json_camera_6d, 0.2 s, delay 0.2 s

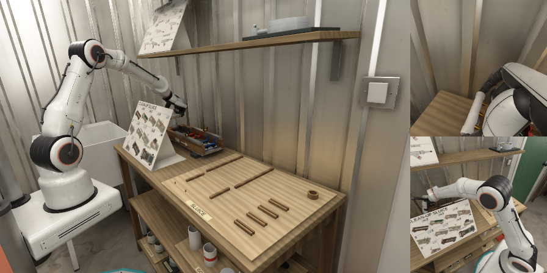R -193 -127 1445, -19 73 65, 81 -26 53, 65, tips 24 6 176, 22 120 178, 9 64 88, -14 61 79, -31 60 72. Base. Camera 483, -7 -94 -33
{"arm": {"position": [-0.193, -0.127, 1.445], "rotation": [-0.556, -0.627, 0.546, 0.810, -0.261, 0.526], "gripper": 0.065, "thumb": [0.024, 0.006, 0.176], "index": [0.022, 0.120, 0.178], "middle": [0.009, 0.064, 0.088], "ring": [-0.014, 0.061, 0.079], "little": [-0.031, 0.060, 0.072]}, "base": [0.000, 0.000, 0.000]}

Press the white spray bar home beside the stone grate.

{"arm": {"position": [-0.193, -0.126, 1.446], "rotation": [-0.557, -0.629, 0.543, 0.809, -0.262, 0.526], "gripper": 0.050, "thumb": [0.023, 0.041, 0.174], "index": [0.024, 0.089, 0.174], "middle": [0.009, 0.064, 0.088], "ring": [-0.015, 0.061, 0.079], "little": [-0.031, 0.059, 0.072]}, "base": [0.000, 0.000, 0.000]}
